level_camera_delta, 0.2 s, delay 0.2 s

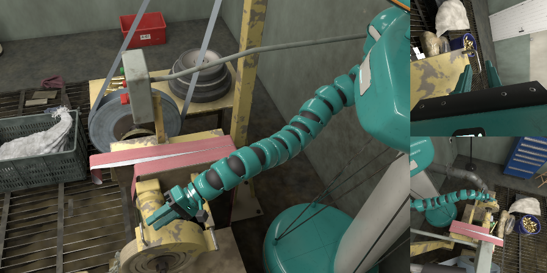R -125 859 468, -81 42 -41, -41 -91 -11, 29. Camera 1755, 1 73 68, 100 -2 0

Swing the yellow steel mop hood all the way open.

R466520484500500500500
